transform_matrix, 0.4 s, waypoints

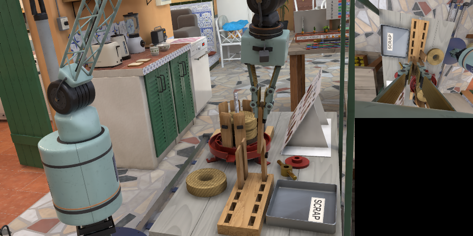R 556 -564 314, 2 20 -98, -75 65 12, 11. Base. Camera 13 -1497 690, 27 91 -33, 94 -32 -13
matrix: -0.663 -0.749 0.015 0.556 -0.731 0.651 0.202 -0.564 -0.161 0.123 -0.979 0.314; gripper: 0.011
base: 0.000 0.000 0.000

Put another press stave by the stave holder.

matrix: -0.642 -0.767 0.007 0.551 -0.751 0.631 0.194 -0.571 -0.153 0.119 -0.981 0.203; gripper: 0.000
